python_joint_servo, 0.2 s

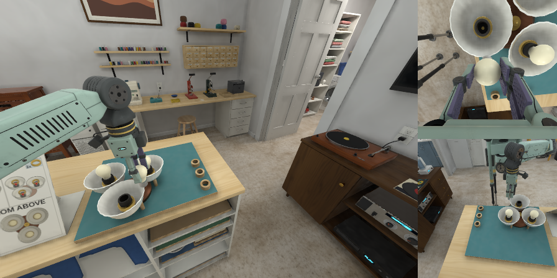R joints -74 115 67 110 57 101 -128, 615 71 203, 0 -1 -100, 99 -12 0, 44. Torso joints 618. Base. Camera 240 -30 529, 79 -29 -54, -34 -94 0
arm.servo_j([-1.287, 2.010, 1.163, 1.925, 1.003, 1.759, -2.236])
arm.gripper.move(0.044)
torso.move(0.618)
base.move(0.000, 0.000, 0.000)

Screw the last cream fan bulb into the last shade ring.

arm.servo_j([-1.381, 1.994, 1.184, 1.912, 1.029, 1.756, -2.537])
arm.gripper.move(0.034)
torso.move(0.619)
